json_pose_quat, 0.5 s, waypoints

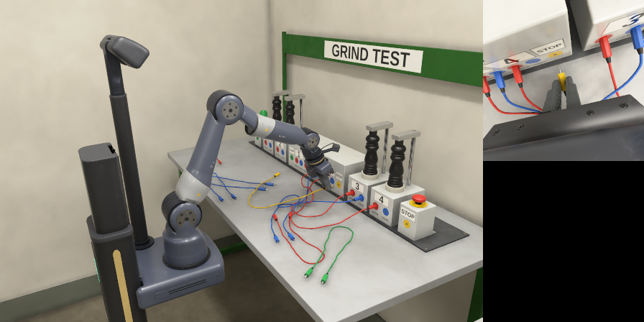R 624 -18 911, 41 0 -91, 0 -100 0, 11. Base. Camera -241 -1162 1581, 38 85 -37, 90 -43 -5
{"arm": {"position": [0.624, -0.018, 0.911], "rotation": [0.001, -0.978, 0.003, -0.211], "gripper": 0.011}, "base": [0.000, 0.000, 0.000]}

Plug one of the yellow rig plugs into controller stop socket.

{"arm": {"position": [0.639, -0.017, 0.910], "gripper": 0.000}}
